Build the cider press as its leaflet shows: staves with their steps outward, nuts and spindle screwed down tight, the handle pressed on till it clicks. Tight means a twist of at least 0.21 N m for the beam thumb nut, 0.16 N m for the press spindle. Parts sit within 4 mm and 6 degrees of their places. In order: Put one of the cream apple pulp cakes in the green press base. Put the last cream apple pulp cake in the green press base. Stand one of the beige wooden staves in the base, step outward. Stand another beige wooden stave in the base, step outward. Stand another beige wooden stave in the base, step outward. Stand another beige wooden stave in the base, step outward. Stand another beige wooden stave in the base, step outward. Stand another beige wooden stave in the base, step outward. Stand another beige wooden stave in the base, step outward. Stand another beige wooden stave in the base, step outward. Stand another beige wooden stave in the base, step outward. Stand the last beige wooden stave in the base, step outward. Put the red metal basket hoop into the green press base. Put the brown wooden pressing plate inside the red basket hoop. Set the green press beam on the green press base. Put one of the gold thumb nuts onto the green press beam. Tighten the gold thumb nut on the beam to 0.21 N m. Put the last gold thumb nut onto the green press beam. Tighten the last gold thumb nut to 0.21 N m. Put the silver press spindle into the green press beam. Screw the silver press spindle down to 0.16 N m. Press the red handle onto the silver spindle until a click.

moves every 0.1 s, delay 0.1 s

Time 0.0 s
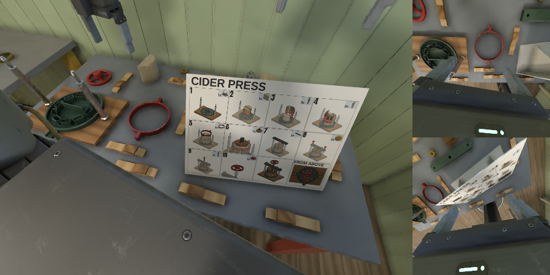C556 R544530324500600500588500452110e557468251 L438565371500600500588500452110e404484318

hold
L499500500500501500500
L495499500500503500500
L487497499500507500500
L479495498500512501500
L471493497500517501500
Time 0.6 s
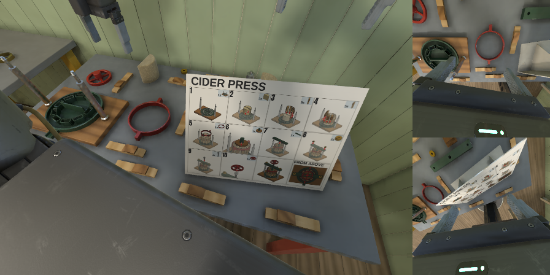C556 R544530324500600500588500452110e557468251 L436565371500600500586500449110e403484317

L465493496500521501500
L461493495500523500500
L460493493500524500500
L461494491500524500500
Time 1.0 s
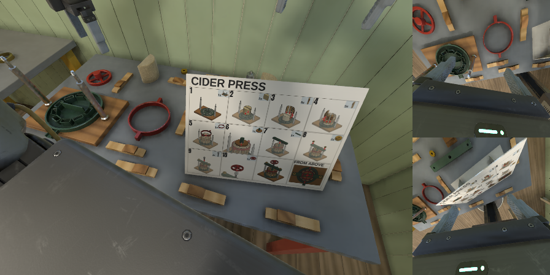C556 R544530324500600500588500452110e557469251 L424562369499600500570501429110e398483311

L465495490500522500500
L471497491500518500500
L478498493500513500500
L487499495500508500500
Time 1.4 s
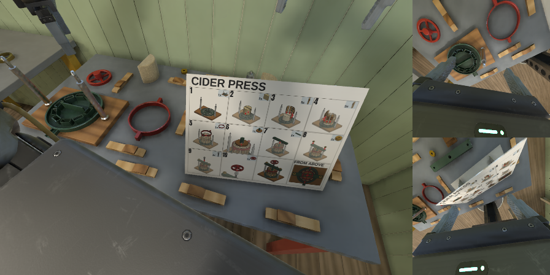C556 R544530324500600500588500452110e557469251 L410560366500600500547500412110e393483305

L495499498500504501500
hold
hold
hold
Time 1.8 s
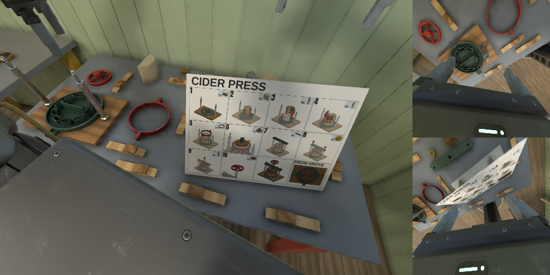C556 R544530324500600500588500452110e557468251 L407560365500600500540500408110e392482303

hold
hold
R501499499500503500500
R501499499500509500500
R502498499500515500500
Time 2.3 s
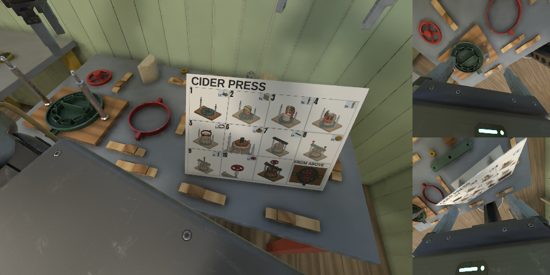C556 R545530324500600500587500450110e557468251 L407560365500600500540500408110e392482303

R502498500500522500500
R502498500500528500500
R503498499500533500500e500499499
R504497499500538500500
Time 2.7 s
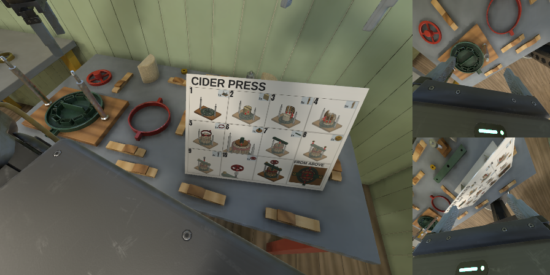C556 R545529324500600500571500430110e557469251 L407560365500600500540500408110e392482303

R504496498500542499500
R503496498500545500500e499500500
R503496498500547500500e500499498
R504496498501549500500e501499498
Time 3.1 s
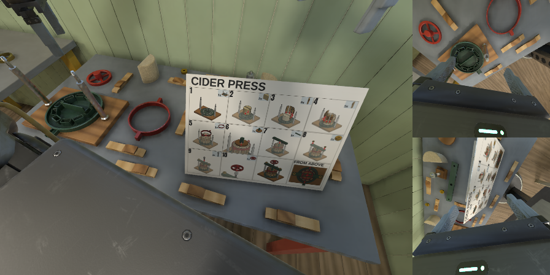C556 R546528323500600500526500403110e557469252 L407560365500600500540500408110e392482303

R504496498500548500500
R504496498500547500500e499500501
R503497498500545500500e499500500
R503497498500541500500
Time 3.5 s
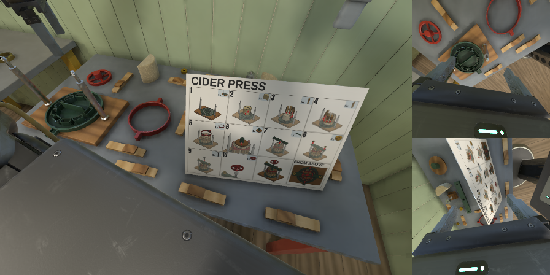C556 R548527323500600500464500407110e557469252 L407560365500600500540500408110e392482303

R502497498500537500500e500500500
R502497498500532500500
R502498498500525500500
R501499499500519500500
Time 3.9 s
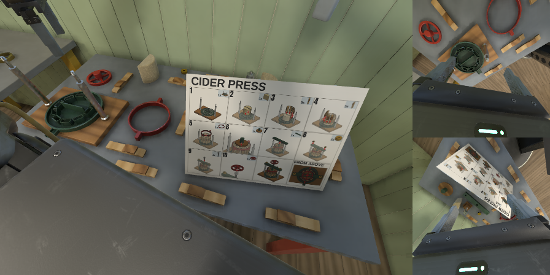C556 R549525322500600500421500439110e557469251 L407560365500600500540500408110e392482303

R501499499500512500500
hold
hold
R500500500
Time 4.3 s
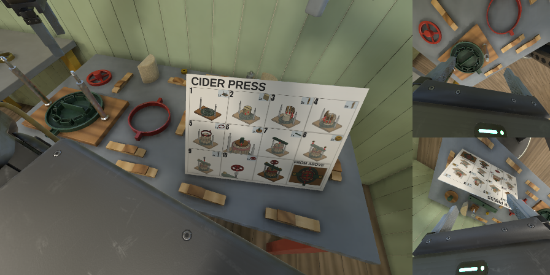C556 R549525321500600500413500451110e557469252 L407560365500600500540500408110e392482303

R500500500500500500500
hold
R503503495 L500500500500500500462
R511512482500500501500
R520520468e554491477
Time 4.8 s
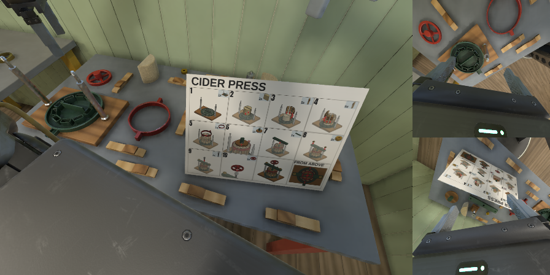C556 R550526320500600500413500451110e558469251 L407560365500600500540500408110e392482303

R526525459
R524523461500500499500 L501498499500500500500
R514514476 L500499499
hold
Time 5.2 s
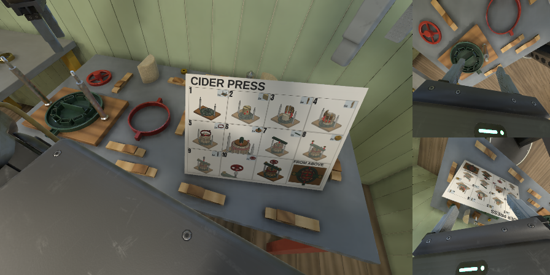C555 R558535307500600500413500451110e578466243 L407560365500600500540500408072e391482303

hold
hold
hold
hold
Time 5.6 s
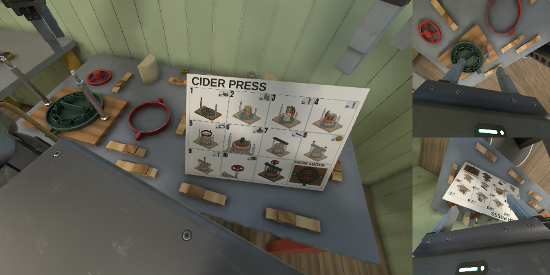C556 R558535306500600500413500451110e581466241 L407560365500600500540500408072e392482303

R501500499
R501500499 L501499499
hold
L501499499
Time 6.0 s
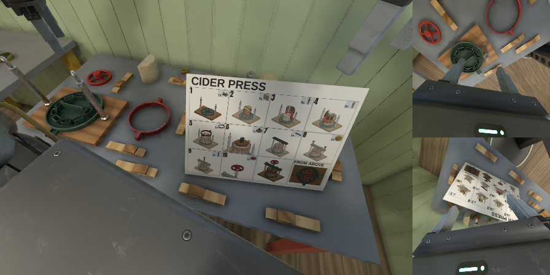C556 R559535306500600500413500451110e581466241 L407560365500600500540500408072e392482303

hold
hold
hold
R500497500 L500498500
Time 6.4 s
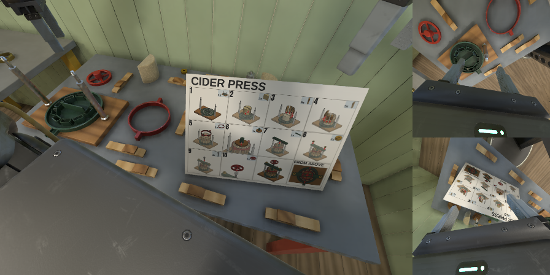C556 R559535306500600500413500451110e581466241 L407560365500600500540500408072e392482303

R500492500e500493500 L500493500e501492500
R500486500e501485500 L500485500e501484500
R500479499e502478500 L500478500e500478500
R500474499e499475499 L500473499e501475500
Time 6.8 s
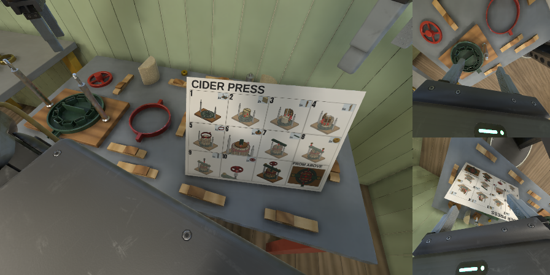C556 R558535306500600500413500451110e581467241 L407560365500600500540500408072e393483303

R500470500e497474498 L501470500e503473499
R500472500e497474499 L500472500e502473499
R500473500e499475499 L500473500e501474500
R500475500e500476500 L500475500e500476500
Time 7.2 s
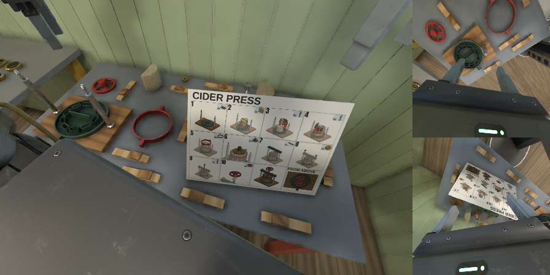C556 R559534306500600500413500452110e580467241 L407558365500600500540500408072e393482302

R500475500e500476500 L500475500e500476500
R500477500e501476500 L500477500e500476500
R500475500e500475499 L500475500e500475500
R501476500e501476500 L500476500e500476500
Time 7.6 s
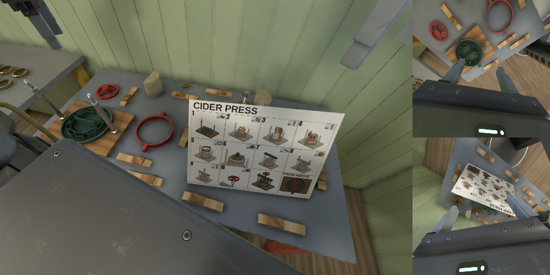C556 R558533306500600500413500451110e580467241 L407558365500600500540500408072e393482302

R501476500e500476499 L500475500e500476500
R500477500e501476500 L500477499e500477500
R500476499e501476499 L501476500e500477500
R500477499e501476500 L501477500e500477500
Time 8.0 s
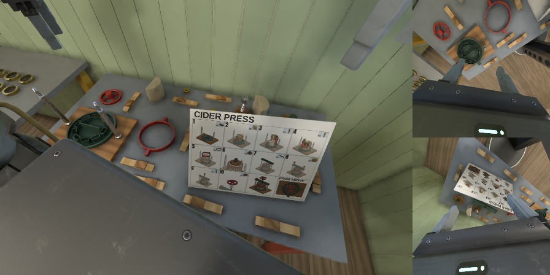C556 R559533306500600500413500452110e580467240 L407558365500600500540500408072e393482302

R500480500e504478501 L500480500e498478501
R500486500e505482502 L500486499e497483502
hold
hold
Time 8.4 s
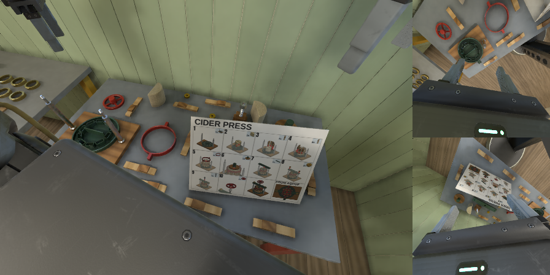C556 R558535306500600500413500451110e581466241 L407560365500600500540500408072e392482303

hold
hold
hold
hold
B500500496
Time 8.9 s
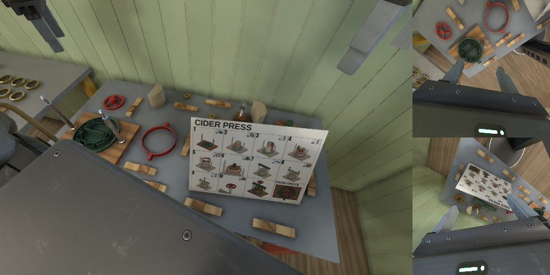C556 R558535306500600500413500451110e581466241 L407560365500600500540500408072e392482303

B500500484
B500500466
L503499501 B500500450
R504500499 B500500438
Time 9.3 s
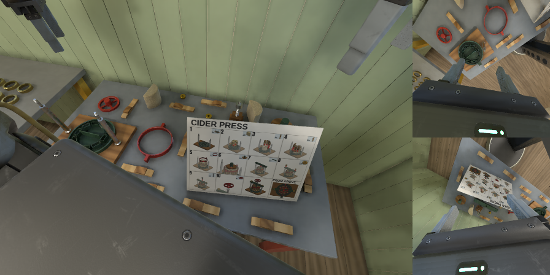C556 R559535306500600500413500451110e582466241 L407560365500600500540500408072e393482303

B500500432
B500500431
B500500436
B500500446
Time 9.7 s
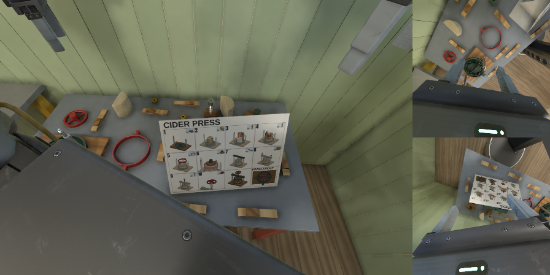C556 R559535305500600500413500451110e581466241 L407560365500600500540500408072e392482303

B500500460
B500500477
L498500499
R498500501
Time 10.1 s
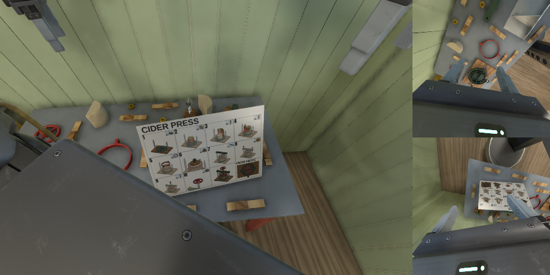C556 R559535305500600500413500451110e581466241 L407560365500600500540500408072e392482303

hold
hold
hold
hold
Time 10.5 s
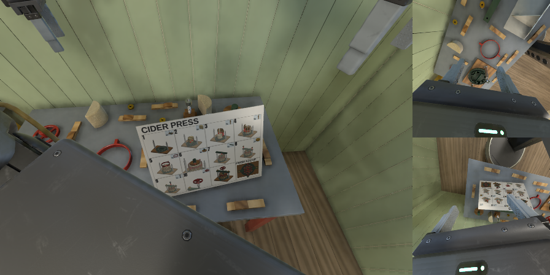C556 R559535306500600500413500451110e581466241 L407560365500600500540500408072e393482303

hold
R499499499
hold
hold
